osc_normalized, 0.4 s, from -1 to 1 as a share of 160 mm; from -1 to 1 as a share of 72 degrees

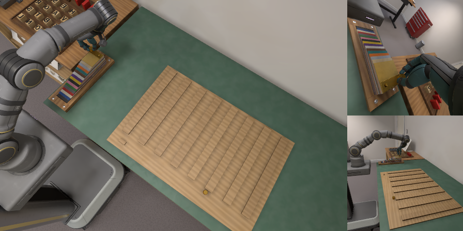R 525 75 948, 0 0 -100, -51 86 0, 9, tips 13 27 104, 18 48 105, 3 49 105. Base. Camera 246 -505 1702, 30 17 -94, 58 -81 4

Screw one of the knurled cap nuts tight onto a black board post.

[-0.005, 0.008, -0.004, -0.003, 0.001, -0.622, 1.00, 0.003, -0.002, -0.002, 0.000, 0.000, 0.000, 0.000, 0.000, 0.000, 0.000, 0.000, 0.000]
